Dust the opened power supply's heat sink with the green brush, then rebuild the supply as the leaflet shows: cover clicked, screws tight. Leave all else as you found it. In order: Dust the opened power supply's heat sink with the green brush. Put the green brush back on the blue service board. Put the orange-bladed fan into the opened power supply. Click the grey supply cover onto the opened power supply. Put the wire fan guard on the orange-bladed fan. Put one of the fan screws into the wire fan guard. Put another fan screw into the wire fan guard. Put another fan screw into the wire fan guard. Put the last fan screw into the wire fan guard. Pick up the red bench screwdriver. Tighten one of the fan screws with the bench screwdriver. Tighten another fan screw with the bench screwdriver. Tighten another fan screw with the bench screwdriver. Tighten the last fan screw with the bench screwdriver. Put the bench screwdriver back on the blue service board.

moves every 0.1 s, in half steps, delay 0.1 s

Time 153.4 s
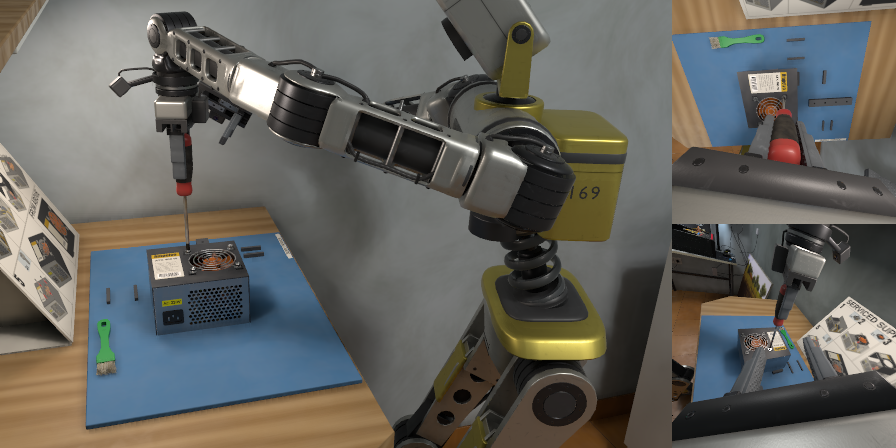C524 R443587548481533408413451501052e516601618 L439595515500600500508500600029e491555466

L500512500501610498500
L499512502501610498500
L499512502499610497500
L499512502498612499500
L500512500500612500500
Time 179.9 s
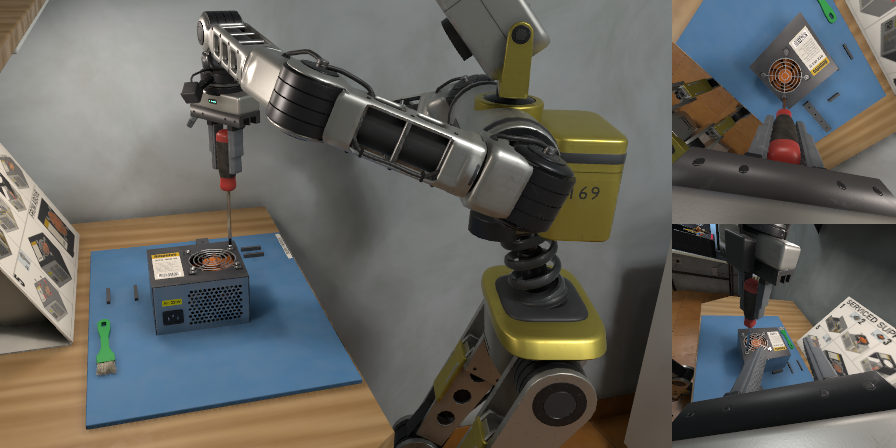C524 R443587548481533408413452501052e516601618 L456595520500600500427500568029e492551458

L500508500500610500500
L500508500500610500500
L500508500501608498500
L500508500501608498500
L500508500501610498500
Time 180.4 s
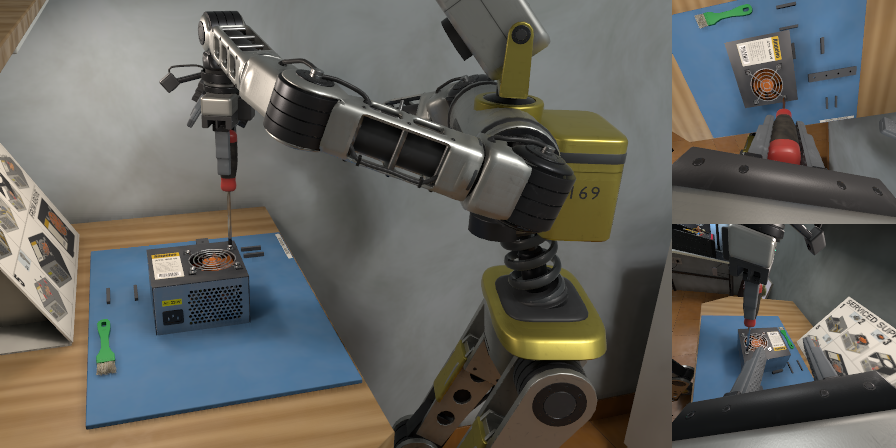C524 R443587548481533408413451501052e516601618 L457595520499600500509500600029e491554458

L500508500500610500500
L500508500498610499500
L499508502499610497500
L500508500499610497500
L500508500500610500500
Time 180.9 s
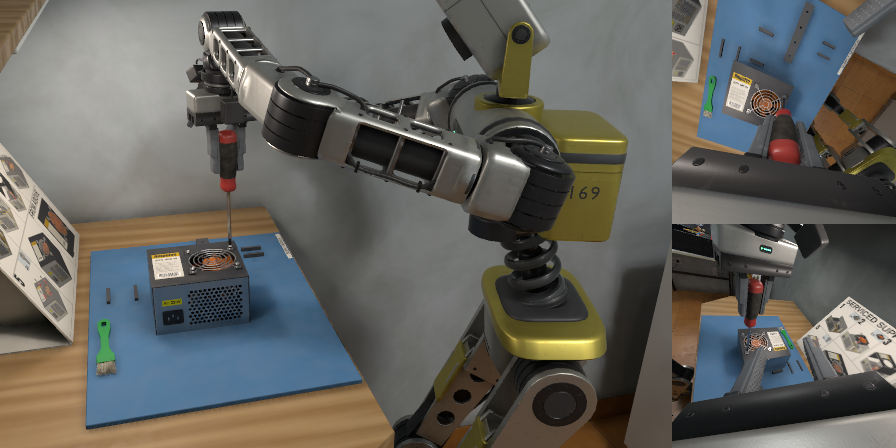C524 R443587548481533408413451501052e516601618 L456595520500600500593500537029e490556458

L500508500500610500500
L498508499501610498500
L498508499499610497500
L500508500500610500500
L500508500500610500500
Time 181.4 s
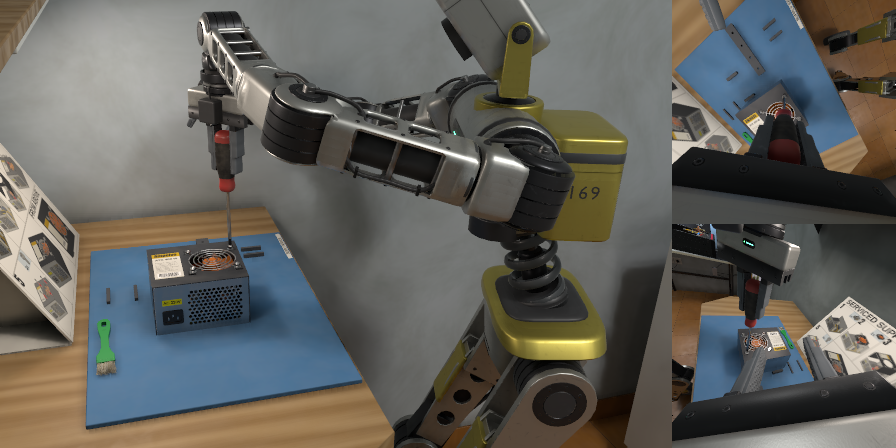C524 R443587548481533408413451501052e516601618 L456595520500600500581500442029e489558458

L499508502500610500500
L499508502500610500500e502488501
L499508502500610500500e503486499
L500508500500608500500
L500508500500608500500
